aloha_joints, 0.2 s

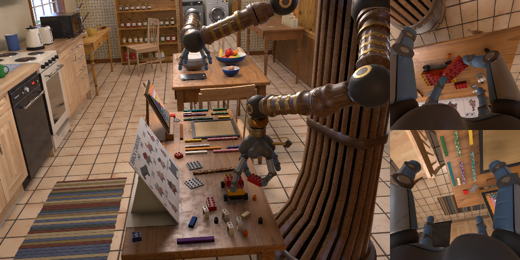R joints 29 66 79 95 -67 -102 -129, 259 -852 1074, 0 0 -100, 98 18 0, 195, tips 0 -110 179, 109 0 179, 0 109 179, -109 0 179. L joints 50 73 -124 121 57 -72 4, 474 168 874, 0 0 -100, -22 97 0, 57, tips 0 38 178, 118 0 177, 0 -38 177, -115 0 177. Torso joints 482. Base. Camera 1150 1199 1598, -36 -85 -39, -91 41 -4
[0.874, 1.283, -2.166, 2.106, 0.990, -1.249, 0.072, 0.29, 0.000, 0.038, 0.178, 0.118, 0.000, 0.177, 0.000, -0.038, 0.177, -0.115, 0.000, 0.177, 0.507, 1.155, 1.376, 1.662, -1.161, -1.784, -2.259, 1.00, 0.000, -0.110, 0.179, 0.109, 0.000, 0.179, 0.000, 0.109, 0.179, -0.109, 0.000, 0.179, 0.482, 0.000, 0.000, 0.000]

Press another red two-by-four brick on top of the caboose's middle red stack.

[0.857, 1.234, -2.124, 2.090, 0.984, -1.304, 0.222, 0.22, 0.000, 0.018, 0.168, 0.118, 0.000, 0.176, 0.000, -0.008, 0.163, -0.115, 0.000, 0.177, 0.507, 1.155, 1.376, 1.662, -1.161, -1.784, -2.260, 1.00, 0.000, -0.110, 0.179, 0.109, 0.000, 0.179, 0.000, 0.109, 0.179, -0.109, 0.000, 0.179, 0.482, 0.000, 0.000, 0.000]
